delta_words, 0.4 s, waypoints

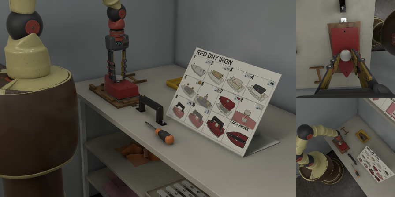R -130 597 1791, 0 100 0, -85 0 -53, 40. Base. Camera 701, 0 37 93, 100 -1 0

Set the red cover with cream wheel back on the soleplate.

R down 11 cw 1 close 39 B500500500
